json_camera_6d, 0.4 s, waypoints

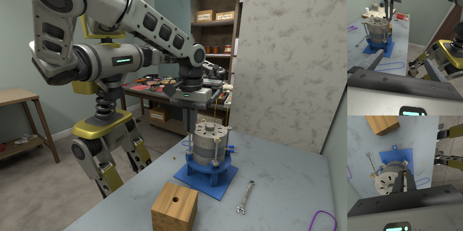R 50 35 521, 2 92 39, -86 -18 48, 9. L 127 -86 784, -55 63 -55, -80 -22 56, 110. Base. Camera 426, -2 -92 -39
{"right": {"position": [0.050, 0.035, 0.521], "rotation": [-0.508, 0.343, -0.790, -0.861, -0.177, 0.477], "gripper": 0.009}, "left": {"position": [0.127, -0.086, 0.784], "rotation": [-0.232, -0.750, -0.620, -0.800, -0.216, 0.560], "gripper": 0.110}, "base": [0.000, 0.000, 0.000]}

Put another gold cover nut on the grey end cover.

{"right": {"position": [0.050, 0.036, 0.524], "rotation": [-0.502, 0.346, -0.793, -0.865, -0.178, 0.469], "gripper": 0.024}, "left": {"position": [0.128, -0.086, 0.784], "rotation": [-0.232, -0.750, -0.620, -0.800, -0.216, 0.560], "gripper": 0.110}, "base": [-0.001, 0.000, 0.000]}
